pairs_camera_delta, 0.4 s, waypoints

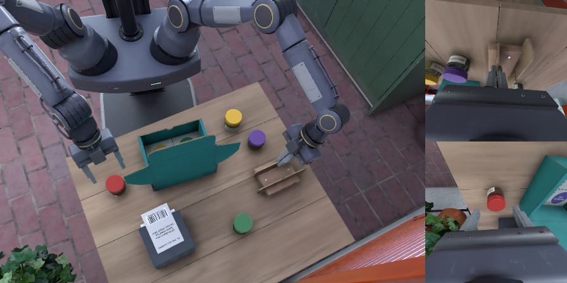R -291 82 1010, 17 69 71, 86 -45 23, 75. L 206 60 1101, -48 54 69, 43 83 -35, 2. Base. Camera 1073, 4 -40 -92

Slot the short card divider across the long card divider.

R: position x=+0 y=+0 z=+0 | L: position x=-1 y=-18 z=-48 rotation rx=+0.7 ry=-6.7 rz=-13.5 grip=-2 | base forward=+0 left=+0 turn_left=+0.0
